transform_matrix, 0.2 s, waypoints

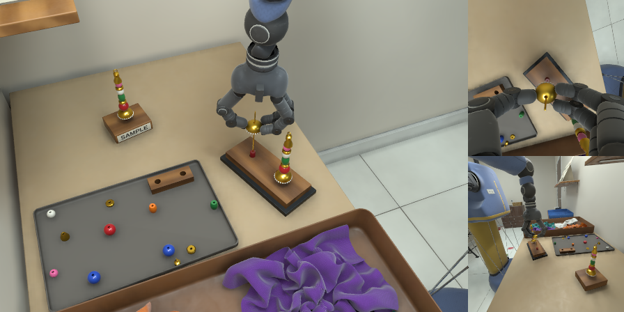R 668 -364 126, 3 -4 -100, -98 18 -4, 27, tips 0 -27 159, 15 23 160, -15 22 160. Base. Camera 807 324 820, -9 -66 -75, -99 13 1
matrix: -0.178 -0.983 0.033 0.668 -0.983 0.176 -0.045 -0.364 0.038 -0.041 -0.998 0.126; gripper: 0.027; thumb: 0.000 -0.027 0.159; index: 0.015 0.023 0.160; middle: -0.015 0.022 0.160
base: 0.000 0.000 0.000

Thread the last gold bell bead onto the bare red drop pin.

matrix: -0.181 -0.983 0.032 0.668 -0.983 0.179 -0.038 -0.364 0.032 -0.038 -0.999 0.077; gripper: 0.012; thumb: 0.000 -0.024 0.157; index: 0.015 0.021 0.159; middle: -0.015 0.020 0.160
